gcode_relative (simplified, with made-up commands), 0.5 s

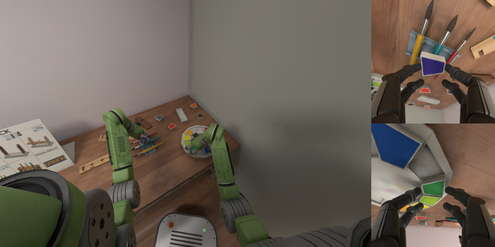R 514 22 48, 23 41 -88, -87 49 0, 47, tips 18 -31 147, 18 32 147, -18 29 146, -18 -29 147. L 514 314 91, 31 -16 -94, 47 88 0, 43, tips 18 29 147, 18 -30 147, -18 -27 146, -18 27 146. Base. Camera 111 11 710, 66 8 -75, 12 -99 0

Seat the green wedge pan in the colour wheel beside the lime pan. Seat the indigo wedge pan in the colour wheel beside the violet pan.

T1 G91 G1 X19.8 Y-63.5 Z36.7 A-1.4 B0.4 C-12.6 S61.2
T1 M100 (thumb) 0.0 -6.6 -1.0
T1 M100 (index) 0.0 5.2 -1.1
T1 M100 (middle) 0.0 7.4 0.0
T1 M100 (ring) 0.0 -7.4 0.0
T2 G91 G1 X11.9 Y-113.9 Z0.8 A0.0 B0.0 C0.0 S28.1
